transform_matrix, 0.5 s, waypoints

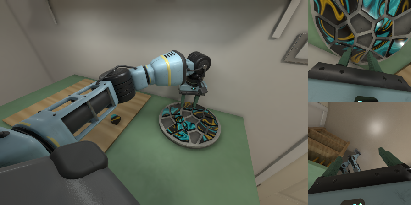R 307 -459 142, 0 0 -100, -50 -87 0, 110. L 661 220 53, 0 1 -100, -57 82 1, 47. Base. Head 40 38. Camera 206 56 421, 60 51 -61, 64 -77 0
right matrix: 0.868 -0.496 -0.004 0.307 -0.496 -0.868 0.005 -0.459 -0.006 -0.002 -1.000 0.142; gripper: 0.110
left matrix: -0.823 -0.569 0.000 0.661 -0.569 0.823 0.006 0.220 -0.003 0.005 -1.000 0.053; gripper: 0.047
base: 0.000 0.000 0.000
head: 0.700 0.662

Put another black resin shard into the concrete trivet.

right matrix: 0.868 -0.496 -0.004 0.307 -0.496 -0.868 0.004 -0.459 -0.005 -0.002 -1.000 0.142
left matrix: -0.779 -0.627 0.002 0.604 -0.627 0.779 0.008 0.267 -0.007 0.005 -1.000 0.082; gripper: 0.058
